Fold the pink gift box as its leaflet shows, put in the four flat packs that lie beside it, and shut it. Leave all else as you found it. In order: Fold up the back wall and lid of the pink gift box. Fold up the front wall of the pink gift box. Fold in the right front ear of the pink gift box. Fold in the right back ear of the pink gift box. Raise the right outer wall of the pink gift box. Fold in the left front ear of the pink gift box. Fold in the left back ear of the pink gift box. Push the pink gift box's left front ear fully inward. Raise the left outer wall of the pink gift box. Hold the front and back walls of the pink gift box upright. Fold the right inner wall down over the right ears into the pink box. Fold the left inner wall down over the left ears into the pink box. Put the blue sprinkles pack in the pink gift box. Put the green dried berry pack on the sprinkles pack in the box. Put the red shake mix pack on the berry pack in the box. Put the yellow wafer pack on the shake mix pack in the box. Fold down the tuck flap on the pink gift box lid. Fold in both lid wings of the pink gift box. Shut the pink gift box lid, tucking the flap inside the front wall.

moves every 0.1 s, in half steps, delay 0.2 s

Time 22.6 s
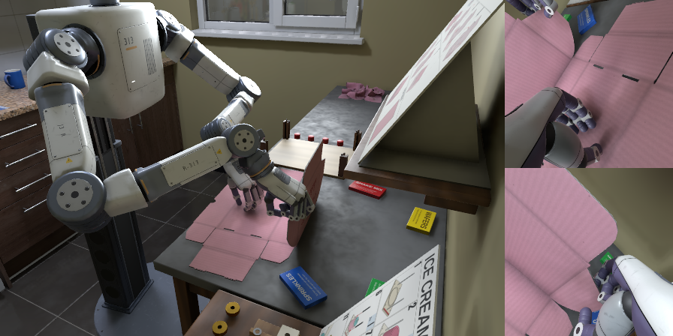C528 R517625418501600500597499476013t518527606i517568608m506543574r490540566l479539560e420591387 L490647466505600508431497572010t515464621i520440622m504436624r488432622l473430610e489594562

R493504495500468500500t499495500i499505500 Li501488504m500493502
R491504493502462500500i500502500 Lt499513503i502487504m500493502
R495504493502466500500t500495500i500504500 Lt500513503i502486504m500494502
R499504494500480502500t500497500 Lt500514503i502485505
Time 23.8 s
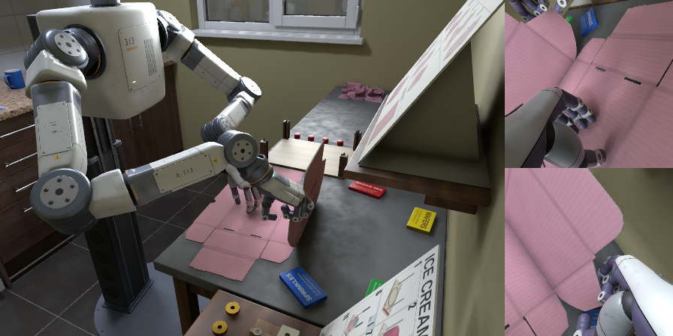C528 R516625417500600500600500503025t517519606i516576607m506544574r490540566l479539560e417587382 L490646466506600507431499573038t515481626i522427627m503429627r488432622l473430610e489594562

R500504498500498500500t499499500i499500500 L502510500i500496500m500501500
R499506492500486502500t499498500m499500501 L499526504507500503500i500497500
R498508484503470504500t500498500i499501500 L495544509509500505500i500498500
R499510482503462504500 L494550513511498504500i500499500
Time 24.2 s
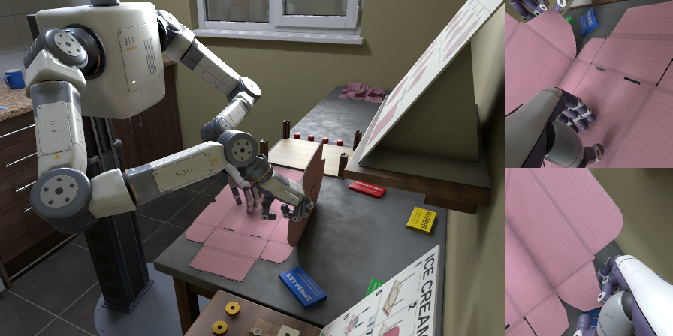C528 R515625417500600500600500504026t516519606i516576607m506543574r490540566l479539560e416586382 L490646466506600507431499573030t515474625i522427627m504432626r488432622l473430610e489594562

R504510483505458503500 Li501500500
R510510486505458505500 Li501501501
R512510486505458505500 L496548515511500508500i501503501
R511512490505458505500i500498500 Li501504501
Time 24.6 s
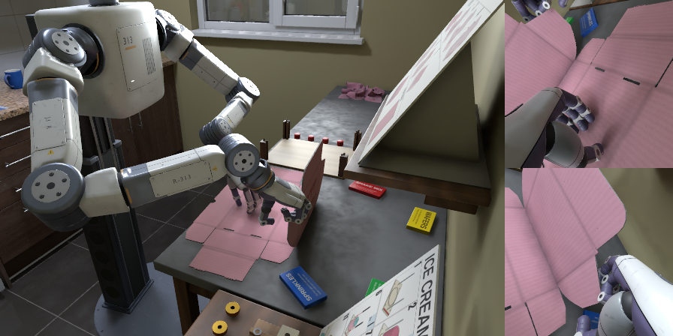C528 R515626414497600501595502531028t516517606i516578607m505543574r490540566l479539560e417582379 L490646466507600507431500572029t515474625i521427625m504432626r488432622l473430610e489594562

R511516492505456503500m501500501 L496546515i501505501
R511528494505456503500m501500501 Li501506501
R514540496505458505500 Lt500499499i501507500
R516554500505458503500 Li501507500
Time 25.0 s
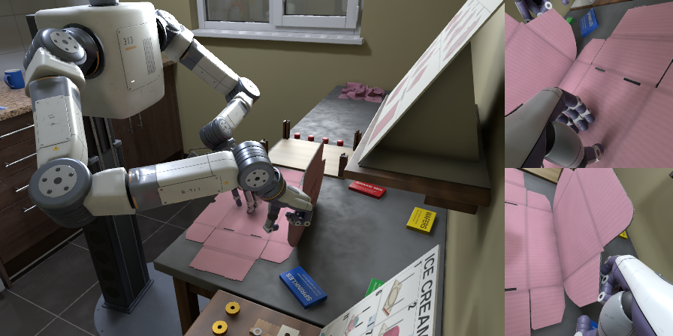C528 R516627413495600503582503557027t516517606i516576607m506543574r490540566l479539560e422581381 L490646466507600506431500572029t515474625i521428626m504432626r488432622l473430610e489594562

R519564503504456501500 Li501507500
R520574511502456502500 Li501507500
R523576519502458500500m500500499 Lt500500501i501508500
R525570529502460500500i500501500
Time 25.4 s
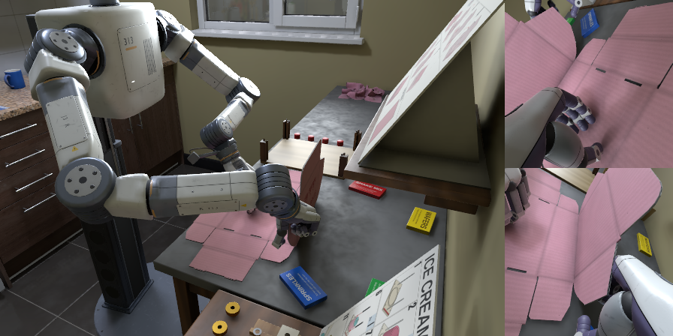C528 R519638413491600505562502579027t516517606i516576607m506543575r490540566l479539560e432584388 L490646465507600506431500572028t515473624i521429625m504432626r488432622l473430610e489594562

R521556533502464500500 Li500509500
R513532530500476500500 Li500509500
R501510522
R498490512498498498500 L491548518i500509499
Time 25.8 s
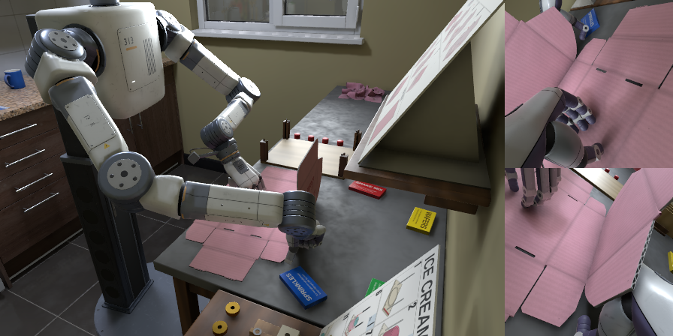C528 R522650419490599505539500592027t516517606i516576607m506543574r490540566l479539560e443586399 L491646465507600506431500572027t515473625i521430626m504432626r488432622l473430610e489594562

R496478511 Li500509499
R490466516500496500500
R483458523500492500500i500502501
R475454524499488496500 Lt500499499
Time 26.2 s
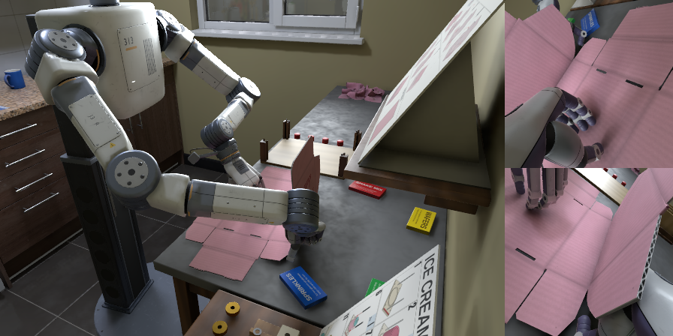C528 R522648421490599504538500593027t516517606i516575607m506543574r490540566l479539560e442586397 L491646465506600506431500572026t515474625i521433625m504432626r488432622l473430610e489594562

R465456525497484492500 Lt499497499
R455464525497486492500i500503500e456496462 Li501503500
R447472526497488492500 Lt499494499i501500501
R441484527497490492500i500504501 Li501499501
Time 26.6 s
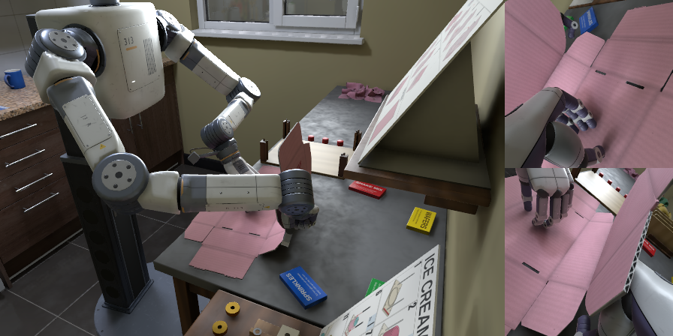C528 R517638425494600502530500595026t516517606i516574607m506543574r490540566l479539560e435585391 L490647465505600508431498572028t515478625i521438624m504432626r488432622l473430610e489594562

R435496528497492492500i499505502 Lt500493499i501498501
R437508526497494494500i499506503 Lt500495499i501496502
R441520525 Li501496502
R452528519i499508504 Li501495502
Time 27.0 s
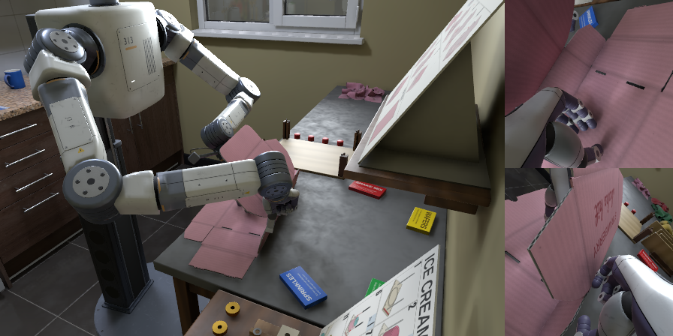C528 R506634430500600501525499597026t516517606i517573605m506543574r490540566l479539560e424586385 L490647466505600508431498572024t514474624i521438624m504432626r488432622l473430610e489594562

R460532516 Lt500501500i501494502
R475528510i498509505 Lt500503501i501493503
Ri498510505 Li501492503m500501500
R516508496499500504500i498511505 Lt501504501i501492503l500500499
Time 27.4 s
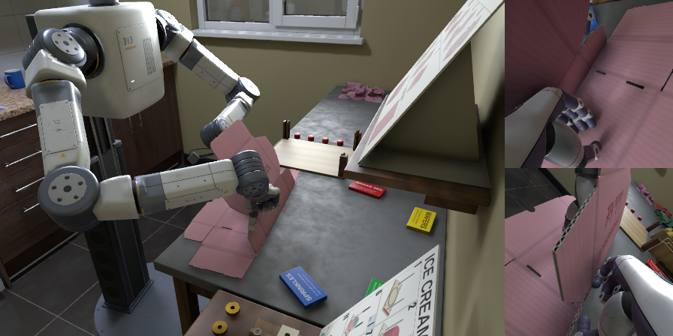C528 R497637434501600501524499597026t516517606i517573605m506543574r490540566l479539560e418587383 L490647466506600507431499572021t515470623i521437624m504432625r488432622l473430610e489594562

R544496485499500506500i498512506 Lt501505501i501491503
R567494476502502512500 Lt501506501i501490503
R576496468505504517500 Lt501506502
R570508455505508521500i500499499 Lt501506502i501488504
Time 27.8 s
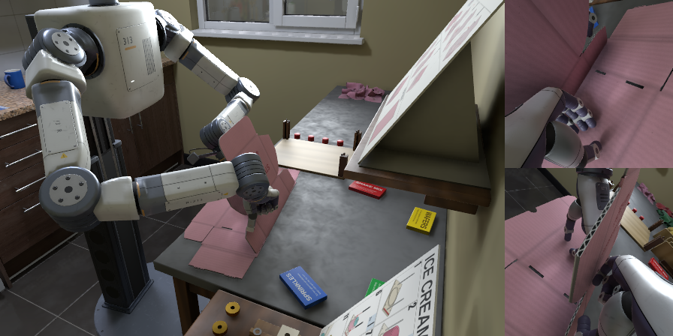C528 R501637432498600501524499597031t516517606i515583611m506543574r490540566l479539560e425587386 L490647466506600507431499572021t515471624i521437624m504433625r488432622l473430609e489594562

R562518442506510523500i501497499 Lt501507502i501487504
R541518451505510517500i501494498 Li501487504
R522510474i501494498 Lt501507501i502486504
Ri501495498 Li502484503
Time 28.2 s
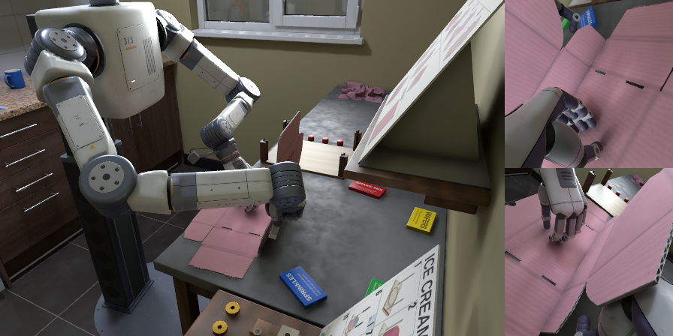C528 R513638423484598506529499596030t516517606i515583610m506543574r490540566l479539560e439584393 L490647466505600508431498572023t515472625i521437625m504433625r488432622l473430609e489594562

Li502483503
Lt500503500i502483503
R504506497 Lt500503500i502483503
Lt500502500i502482503
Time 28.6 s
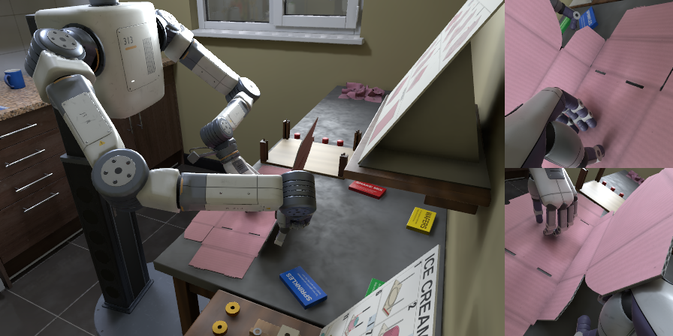C528 R514638422482598507531499595028t516517606i516577608m506543574r490540566l479539560e439583393 L490646466506600508431498572027t516476625i521436625m504433625r488432622l473430609e489594562

R506508497 Li502481503
R509510495 Lt500499499
Lt500498499i502480502
Lt500497499
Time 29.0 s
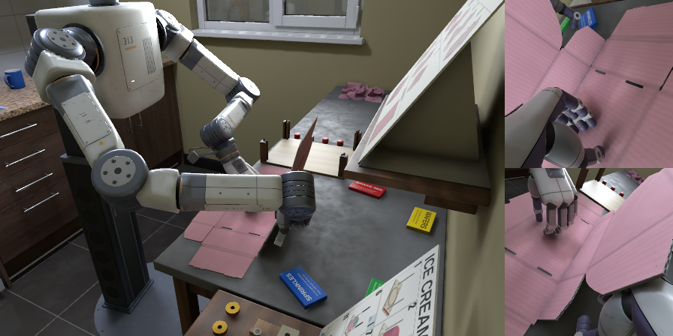C528 R514639422482598507531499595027t516517606i516577608m506543574r490540566l479539560e440583393 L490646466506600507431499572028t515477625i521436625m504433625r488432622l473430609e489594562

Li502480503
Lt500498500i502480503
Lt499498500i502480503
R499504482498504500500 Li502479503
R485504442494512501500
R468504406492522499500 L498540510
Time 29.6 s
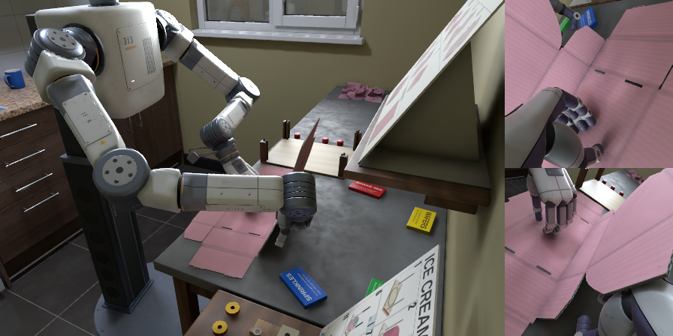C528 R515639422483598507531499595027t516517606i516577608m506543574r490540566l479539560e439583393 L490647466506600507431499572026t515475624i521434624m504433625r488432622l473430609e489594562

R456504397493530493500e412492437 L498526510t500499500
R451504418494534487500e395494437 L499510508t500510501i502468501m500489500r500489500l500490501
R449504445496536484500 L501496506t500522500i502455495m500479500r500483501l499478500
R445504474496538484500 L507486503507506503500t500532500i502444488m500473501r500473501l498472495
